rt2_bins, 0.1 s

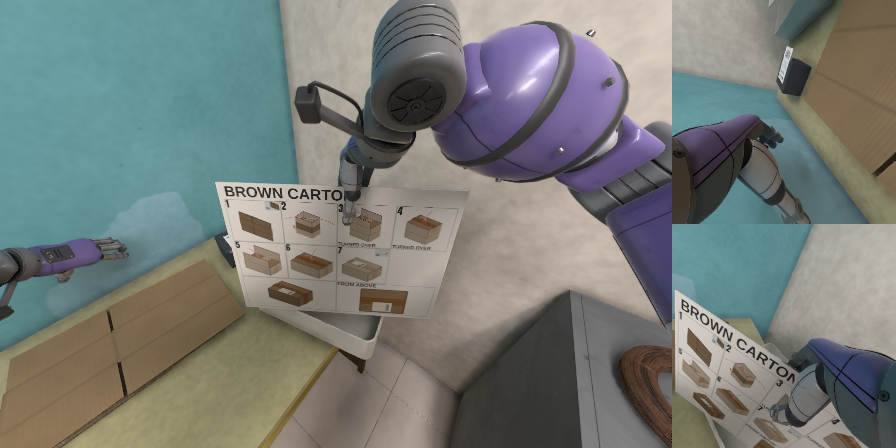R 419 -90 360, -1 14 -99, 99 -15 -3, 34, tips 15 24 124, 21 76 125, 4 71 125, -12 69 122. L 616 515 135, 54 37 -76, -58 81 -2, 96, tips 15 12 123, 21 -106 124, 4 -106 126, -12 -107 122. Base. Camera 118 -16 564, 78 -15 -60, -18 -98 0

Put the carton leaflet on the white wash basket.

0 129 130 128 128 131 126 172 128 128 128 128 128 128 128 128 128 128 127 128 128 128 128 128 128 128 0 128 128 128 128 128 128 128 128 128 128 128 128 128 128 128
